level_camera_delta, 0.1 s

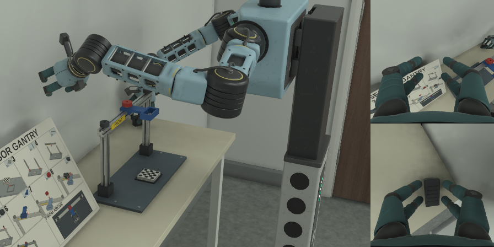R -135 889 2084, -21 97 8, -55 -19 81, 37, tips 19 -27 131, 19 27 131, -19 27 131, -19 -27 131. L -301 523 1414, -52 57 64, 78 0 63, 38, tips 18 27 131, 19 -27 131, -19 -27 131, -19 27 131. Base. Camera 924, 2 40 92, 100 -4 0

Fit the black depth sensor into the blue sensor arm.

R500500499500500500491t500505500i500496500m500495500r500505500 L500500500i500500501m500501500r500500500 B500500500
